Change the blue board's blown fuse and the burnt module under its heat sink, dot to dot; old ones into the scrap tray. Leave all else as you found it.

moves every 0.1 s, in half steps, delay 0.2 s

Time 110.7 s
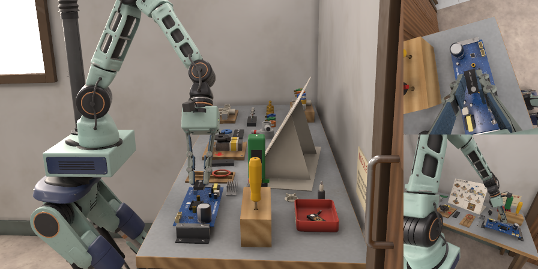C517 R494609537493587450401500514022e454491621

hold
R500500500
hold
R500502500
R501510502
R501520502
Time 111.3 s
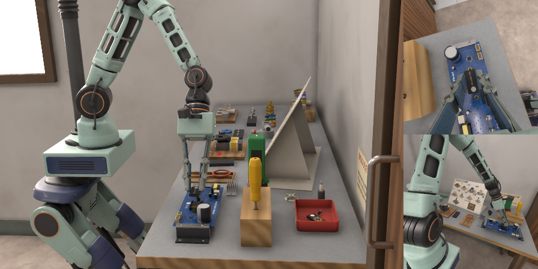C517 R493611535493587451401500515022e457492620

R501524502
R501522502501500502500
R501520502
R502518499500500500500
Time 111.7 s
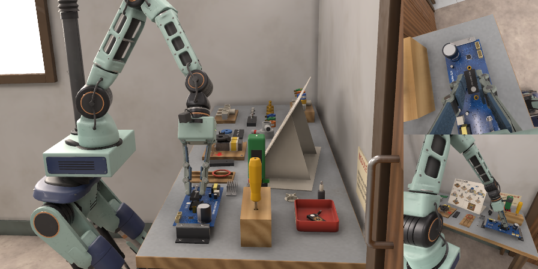C517 R493615535493587450401500515022e459494620

R500516500
R500514500
R500518500
R500524500
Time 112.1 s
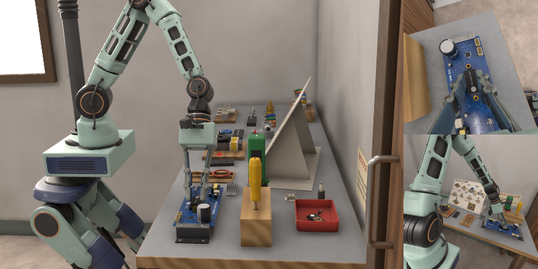C517 R493618535492586450401500515022e462496620

R498528501
R498528501
hold
hold
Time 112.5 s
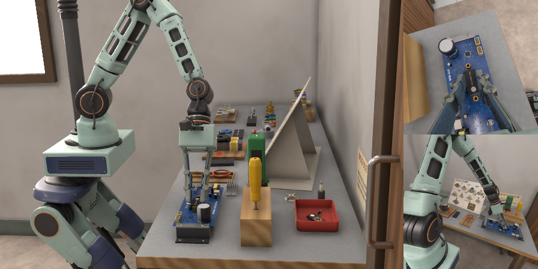C517 R493619535492586450401500515022e464496620

R500520500
R500512500
R500504500
R500498500
hold
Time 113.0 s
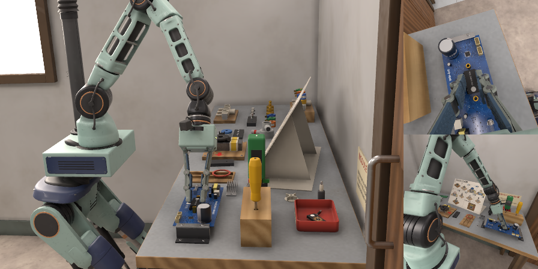C517 R493619535492586450401500515022e463496620

hold
R501496502501500502517
hold
hold
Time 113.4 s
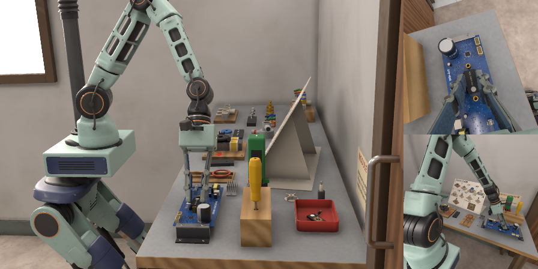C517 R493619535492586450401500515022e463496620

R498500501
hold
hold
hold
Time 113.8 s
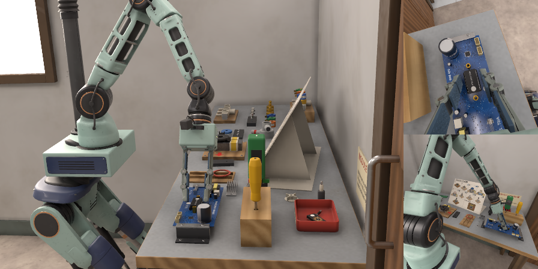C517 R493619535492586450401499515040e463496620

R501488502
R505474504
R514460513
R525452525500500500505
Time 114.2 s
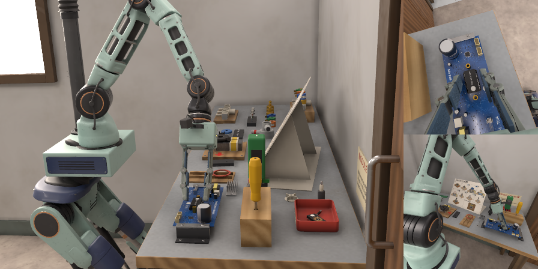C517 R493617536492587451401499515040e462495620

R537448541
R548450556500500500508
R554466569
R555484575502500499503e502504535
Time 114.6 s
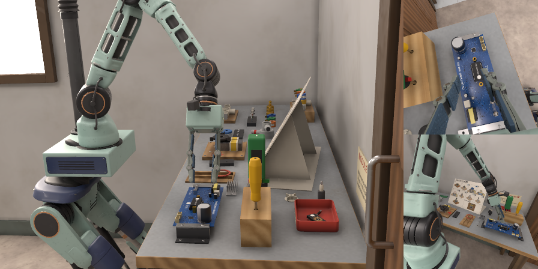C517 R499607543492587451401500515046e455491623

R552508581e516512539
R546524580500500500500e526516536
R540542576
R532554569
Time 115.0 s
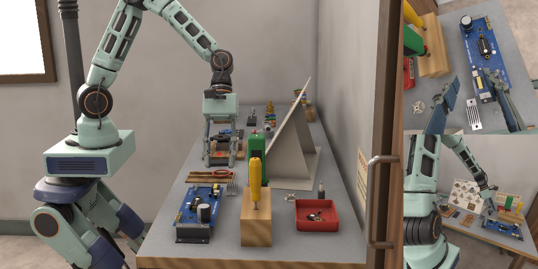C517 R511605559493587451401500515051e455492630

R524558559500500500500
R518552547
R511540535
R509528525
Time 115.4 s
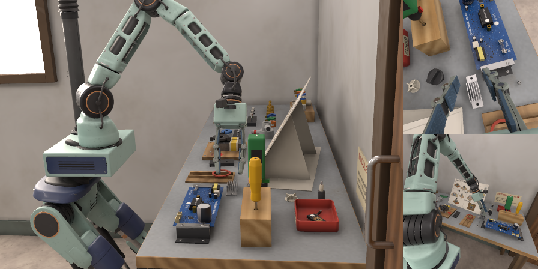C517 R517615572492587451401500515051e463497637

R504514512
hold
hold
hold
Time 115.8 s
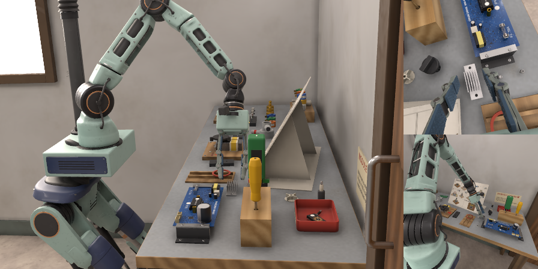C517 R519621578492587451401500515051e467501641

R500510500
R502520499
R502526499
R500526500
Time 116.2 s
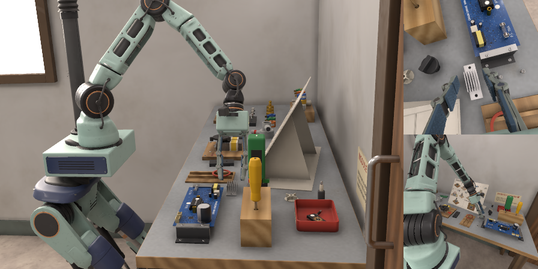C517 R519623578492587451401500515051e467501640

R498524501
R500520500
hold
R500502500
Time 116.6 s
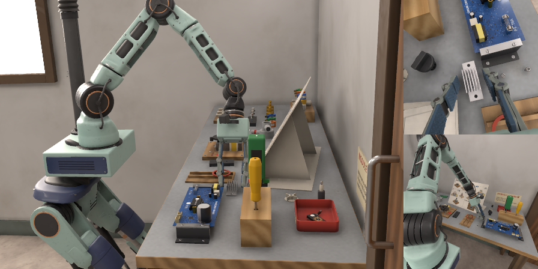C517 R519628578492587451401500515051e470504641

R500500500499500498468
R500500500
hold
hold
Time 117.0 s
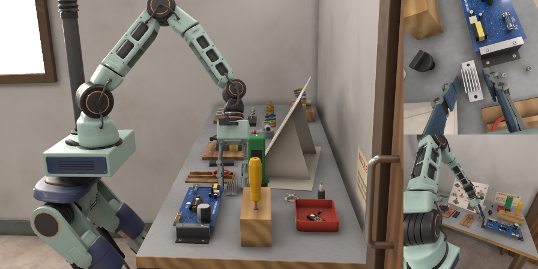C517 R519629578493587450401500515049e471505642

hold
hold
hold
hold
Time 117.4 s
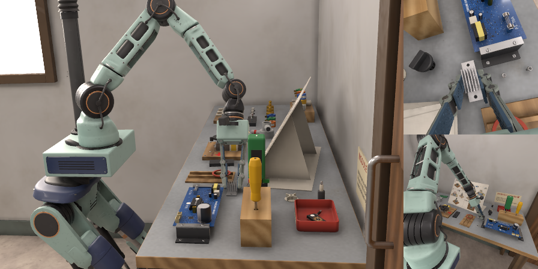C517 R519629578493586450401500515028e471505642

hold
hold
R500486500
R500468500
R500448500
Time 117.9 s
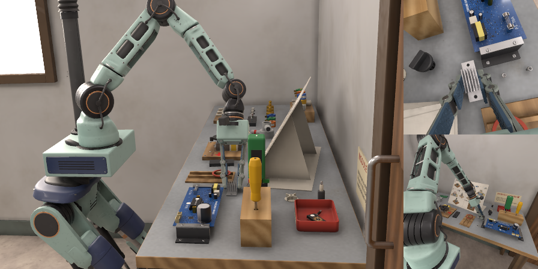C517 R519628578493586450401500515028e471505642

R497434499
R493430490
R485436476e460472485
R472458451e469478480
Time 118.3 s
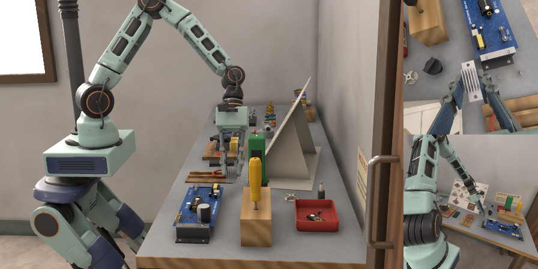C517 R519616578493587451401501515028e465499640

R458480434e479484473
R452494421
R451498420
R450500418
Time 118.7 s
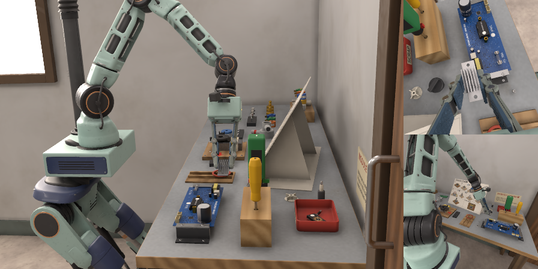C517 R512609566493587451401500515028e457494635

R451500420
R449500420
R453500423
R463508438
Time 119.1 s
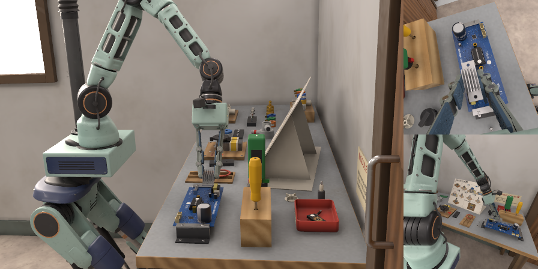C517 R501609548493587451401500515028e455491627

R472518456
R487524480
R497524495
R500516500
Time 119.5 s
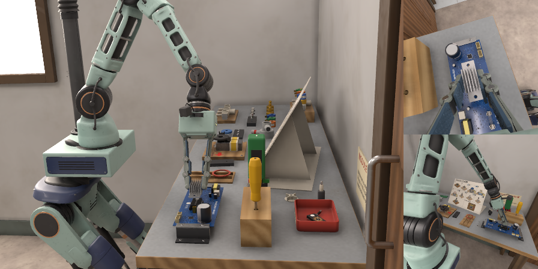C517 R493611536493587451401500515028e456492621

hold
hold
R498506501
R499512503
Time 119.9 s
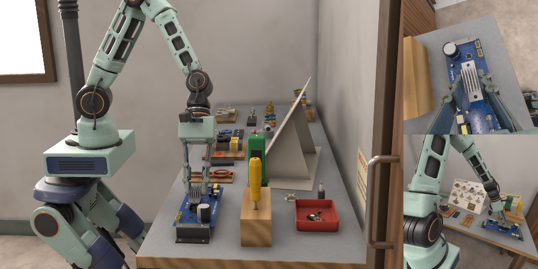C517 R493614536493586450401500515028e458493620

R501514502
R500512500
R500508500
hold
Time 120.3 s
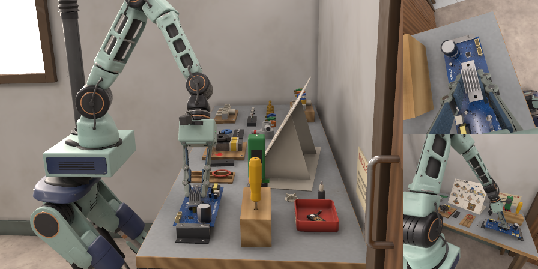C517 R493616536493586450401500515028e460494620

hold
hold
R500500500501500502516
hold
hold
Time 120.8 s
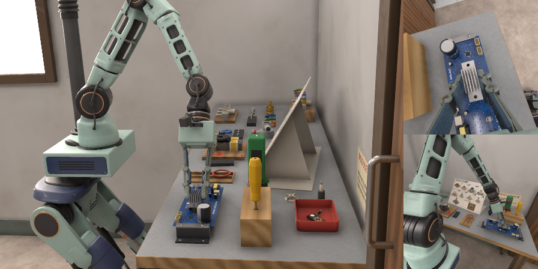C517 R493617536493586450401500515028e461495620

hold
hold
hold
R500486500e492494506
R499472503502500499497e479488507
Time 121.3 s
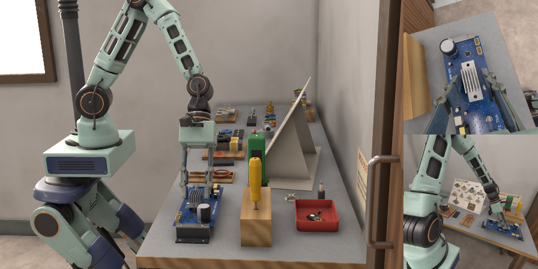C517 R493617536492587450401500515044e461495620

R501460515506502499500e462478500
R503454532512502501494
R507458560521504500500
R507470582529504499494
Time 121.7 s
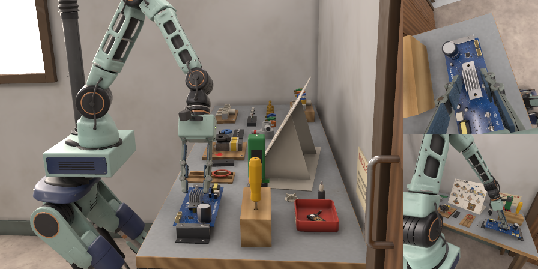C517 R493612538492588452401500515041e456492620

R513484593533504498500
R519496596535502498496
R526510597536500495500
R528522596534498491500
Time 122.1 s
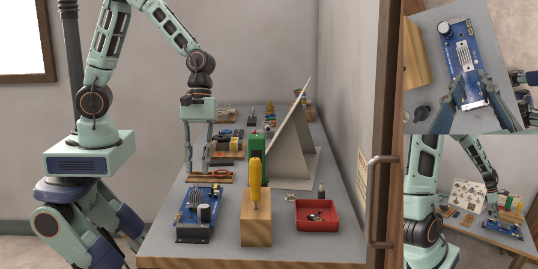C517 R495605554492595470402498518029e445487619

R528534583529498491500
R524544567526498493500
R514554540516500496500
R506560520508500498500e540516495
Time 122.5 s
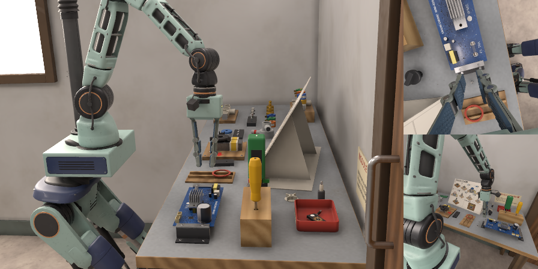C517 R500608572497599490401499516026e444487618

R501550506e535516498
R499536503
R500518500
R500506500
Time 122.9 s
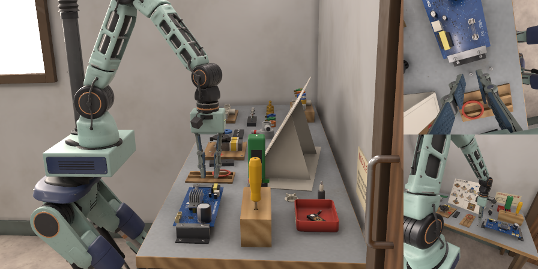C517 R503619579499600500401499515026e452490616

hold
hold
R500508500
R503516501499500498491
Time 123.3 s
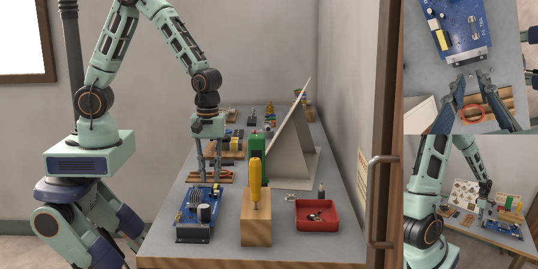C517 R503623579499600500401499515026e453491616

R503522501
R500522500
R498518501
R500514500
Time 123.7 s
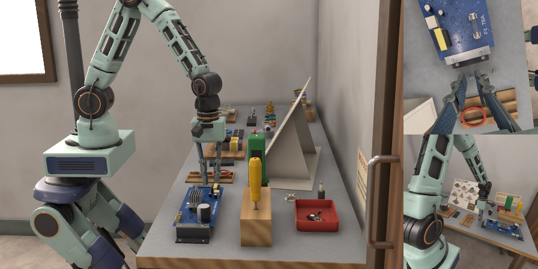C517 R503626579500600500401500515016e455492615

R500508500
R500504500
hold
hold
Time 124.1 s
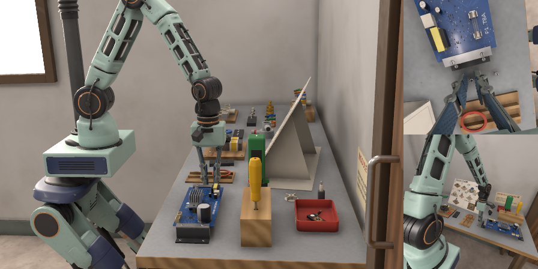C517 R503629579500600500401500515016e457493615

R500500500500500500491
hold
hold
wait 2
R500500500500500500497
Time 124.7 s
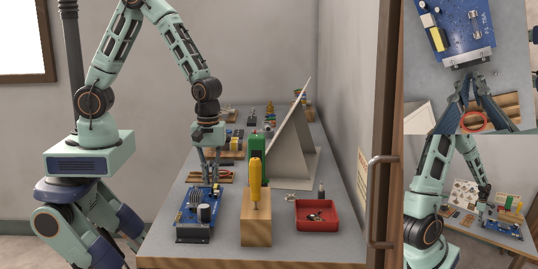C517 R503629579500600500401500515008e457493615

hold
hold
R498484501
R498466501
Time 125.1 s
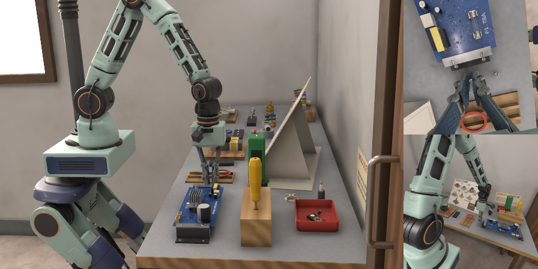C517 R503629579500600500401500515008e457493615

R500450500
R501440497
R499434494
R498436488
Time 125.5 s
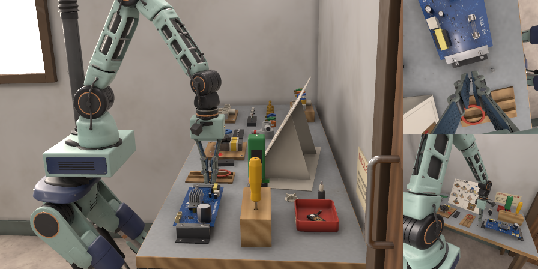C517 R503623579500600500401500515007e453490616

R492454463
R486474435
R481490417
R481498413e521510475
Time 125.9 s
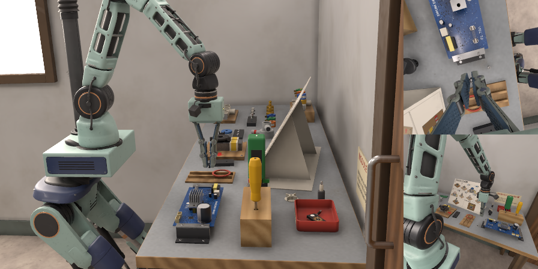C517 R502610576501600499401501515007e445487616

R480500411e525514474
R482500410497500499500e524514467
R481502408e521516462
R480502411e520518460
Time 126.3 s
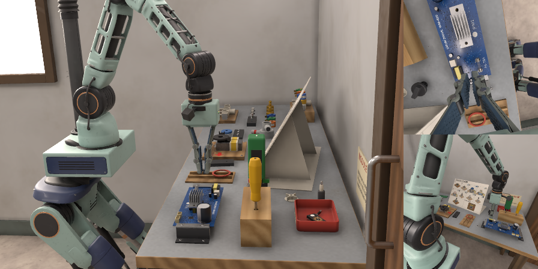C517 R498608557500600500401500515007e448489610

R479502409e521520458
R482502414e518520457
R484510427e517522459
R487518446e515520468
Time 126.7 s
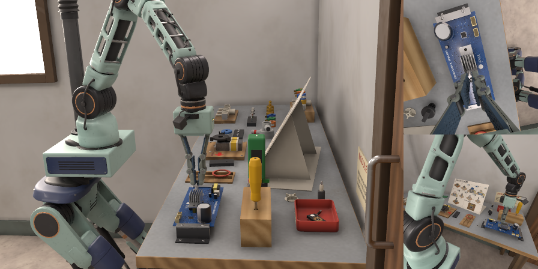C517 R494609540501600499401501515007e453493601

R493526470e513516477
R499528489e511510490
R502518499
hold
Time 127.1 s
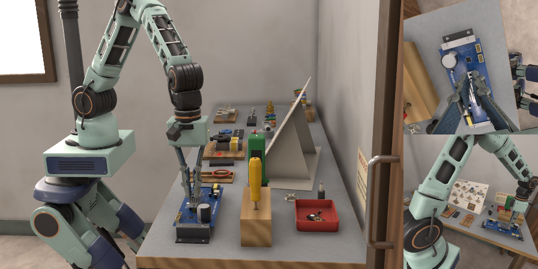C517 R491611525501600499401501515007e457498593

R501500502499500498500
hold
hold
R500504500
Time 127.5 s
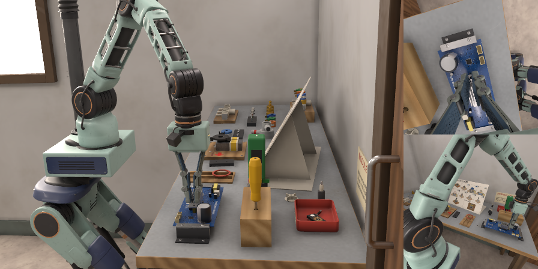C517 R491615525501600499401501515007e457498593

R501508502
R501512502
R500512500
R499510498
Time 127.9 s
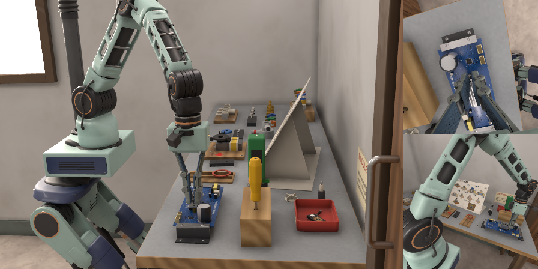C517 R491615525501600498401502515007e457499593

R500508500
R498506501
R498502501
hold
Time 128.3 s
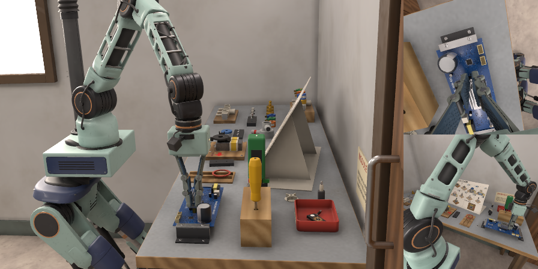C517 R491618525501600498401502515007e458499592

hold
R498502501500500500510
hold
hold
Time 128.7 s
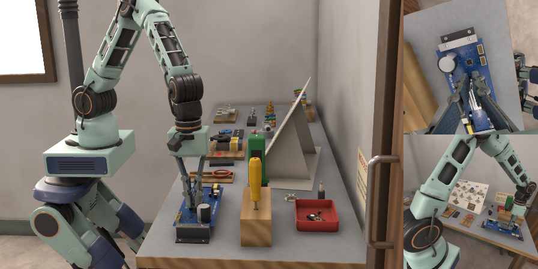C517 R491618525502600498401502515007e458499592

hold
hold
hold
R500488500
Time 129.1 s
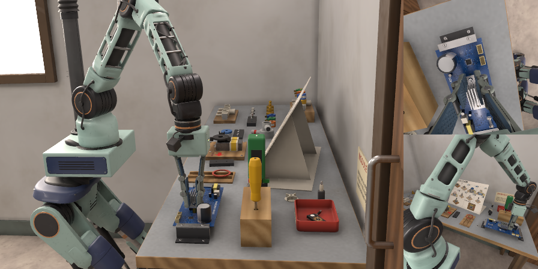C517 R491618525502600498401502515017e458499592

R500472500
R502456508
R500456522500500500503
R499472550
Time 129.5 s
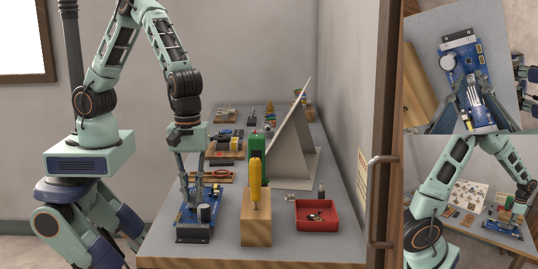C517 R491615525501600498401502515018e457498593

R501492574501500502500
R501502588
R501504588
R498504587
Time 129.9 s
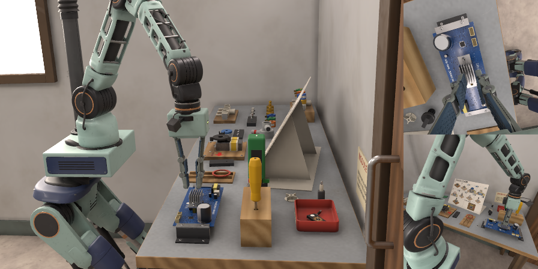C517 R491609538501600499401501515021e452493600

R499504584501500502503e474482541
R499502584e475484538
R500502586503500501504
R498504587
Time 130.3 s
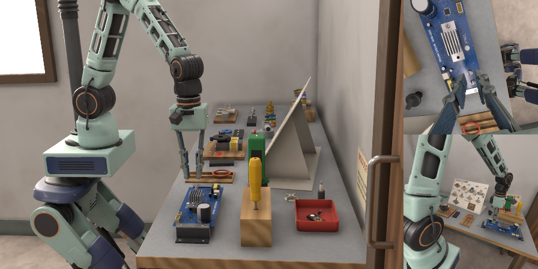C517 R491610557501600498401501515023e445488610

R499506584
R500510581
R499518571
R499536546
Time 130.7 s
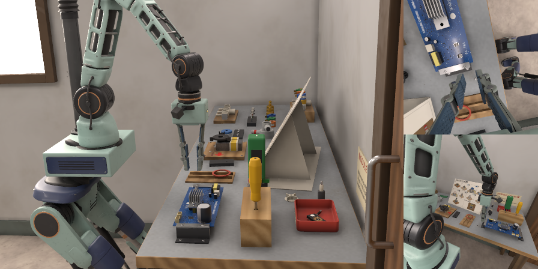C517 R491611575500600499401501515025e438485616

R498552522
R499550507
R501536502
R500520500
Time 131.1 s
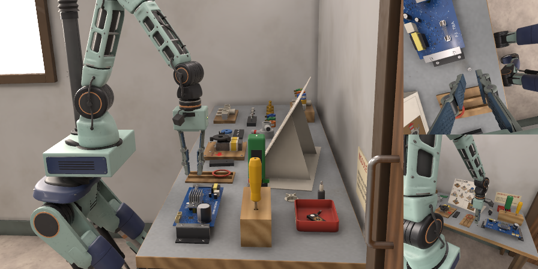C517 R491620584500600499401500515025e440485618

hold
hold
hold
R501514497501500502494
R501526497501498502492
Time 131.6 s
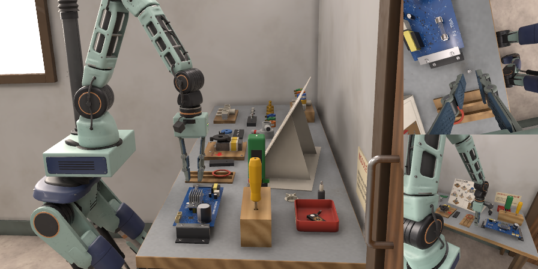C517 R491623584500600500401500515025e444487617

R502528499
R500522500
R500512500
hold
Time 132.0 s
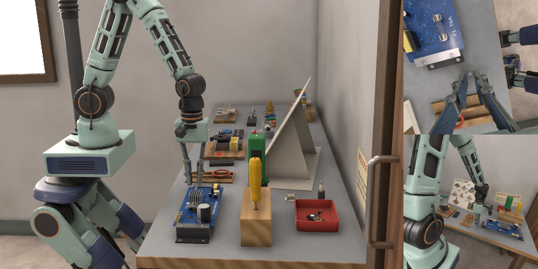C517 R491627584499600500401499515017e448488616

hold
hold
R500500500500500500490
hold
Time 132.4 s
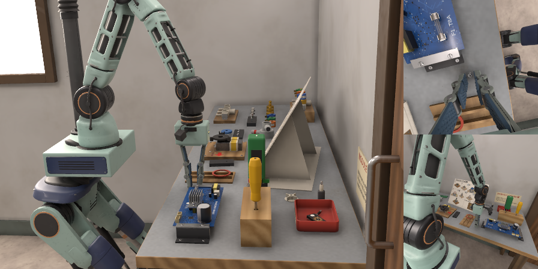C517 R491629584499600500401499514017e449489615

hold
hold
hold
hold
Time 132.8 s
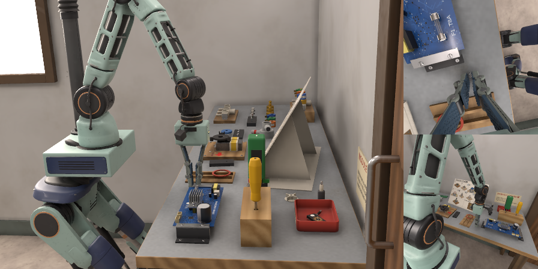C517 R491629584499600500401499514008e449489615

R499488498
R499472498
R500454500
R500444500
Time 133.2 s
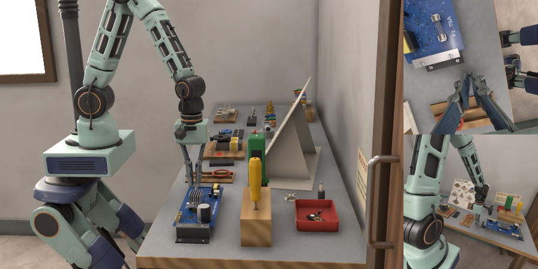C517 R491627583499600500401499515008e449488616

R501438497
R501440493
R504450473
R505464450
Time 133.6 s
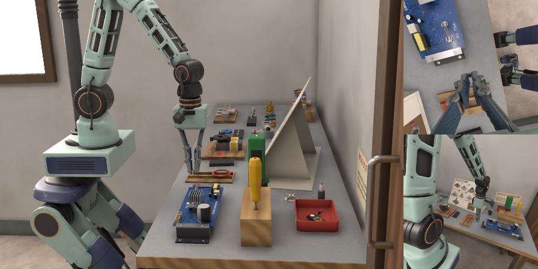C517 R491615583500600500401500514008e439485617

R507482431501502502500
R507496419e544514484
R507502415499500503500
R507502415
